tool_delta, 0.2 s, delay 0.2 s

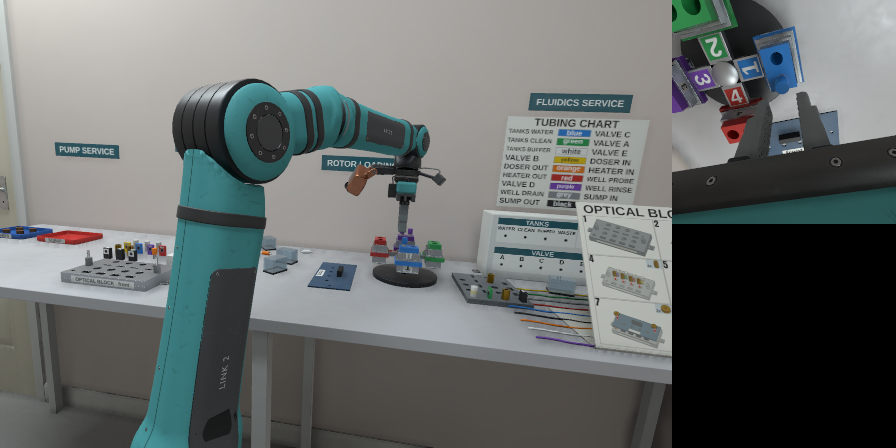R 186 148 883, 0 100 1, -15 0 -99, 26. Base. Camera 312, 1 17 99, 100 -5 0

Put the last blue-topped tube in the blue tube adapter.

R382503488500500505500 B500500500
